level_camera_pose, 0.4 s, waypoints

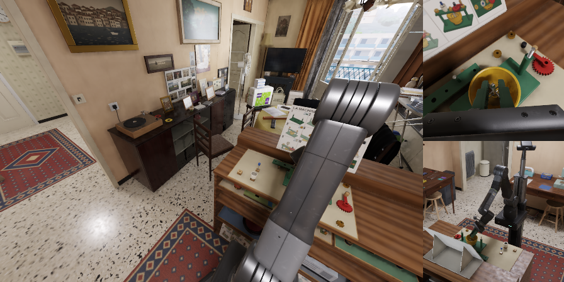R 530 572 519, 64 73 24, 34 0 -94, 17. Base. Camera 687, 0 57 82, 100 0 0
R632643380564573524534500406017 B500500500

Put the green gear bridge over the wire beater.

R629631381567572518526500403017
